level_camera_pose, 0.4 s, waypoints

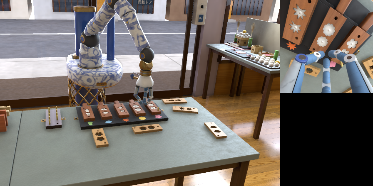R 50 583 1325, 0 100 0, 95 0 30, 12, tips 0 -14 146, 13 7 146, -12 7 146. Base. Camera 664, 2 37 93, 100 -5 0
R513646581500600500595500530012t500500500i500500500m500500500 B500500500

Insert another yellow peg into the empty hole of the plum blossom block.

R475646580499600500595501530014i501500500m499500500
